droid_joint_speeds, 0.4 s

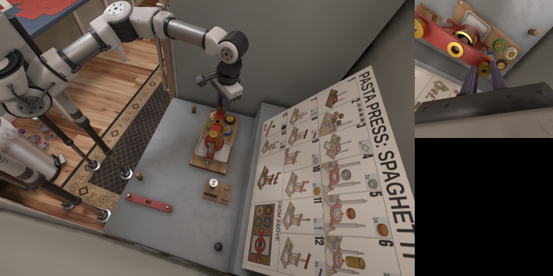R joints -62 107 90 77 73 94 -63, 787 222 245, 0 0 -100, -74 68 0, 25. Torso joints 608. Camera 834 -251 753, -10 54 -84, 96 27 6

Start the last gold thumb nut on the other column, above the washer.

[0.01, -0.09, -0.11, -0.01, 0.11, 0.10, 1.88, 0.90, 0.000]
